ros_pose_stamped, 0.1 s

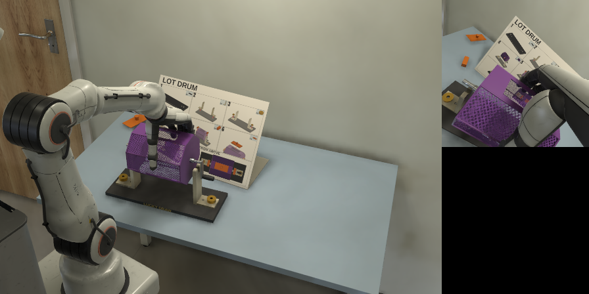R 495 117 192, 0 -1 -100, 97 25 0, 136, tips 21 -17 174, 30 153 173, 6 151 178, -18 151 173, -39 144 147. Base. Camera -487 -734 1116, 68 45 -58, 56 -83 1
pose: {position: {x: 0.4954, y: 0.1170, z: 0.1922}, orientation: {x: 0.614, y: 0.789, z: -0.002, w: 0.001}}
gripper: {position: 0.1363}
thumb: {thumb_x: 0.0209, thumb_y: -0.0167, thumb_z: 0.1741}
index: {index_x: 0.0297, index_y: 0.1532, index_z: 0.1734}
middle: {middle_x: 0.0059, middle_y: 0.1513, middle_z: 0.1775}
ring: {ring_x: -0.0177, ring_y: 0.1508, ring_z: 0.1729}
little: {little_x: -0.0391, little_y: 0.1445, little_z: 0.1473}
base: {forward: 0.0000, left: 0.0000, turn_left: 0.000}

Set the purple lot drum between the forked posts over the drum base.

pose: {position: {x: 0.4952, y: 0.1166, z: 0.1919}, orientation: {x: 0.614, y: 0.789, z: -0.002, w: 0.001}}
gripper: {position: 0.1328}
thumb: {thumb_x: 0.0181, thumb_y: 0.0082, thumb_z: 0.1780}
index: {index_x: 0.0295, index_y: 0.1392, index_z: 0.1773}
middle: {middle_x: 0.0064, middle_y: 0.1374, middle_z: 0.1792}
ring: {ring_x: -0.0174, ring_y: 0.1409, ring_z: 0.1753}
little: {little_x: -0.0395, little_y: 0.1461, little_z: 0.1468}
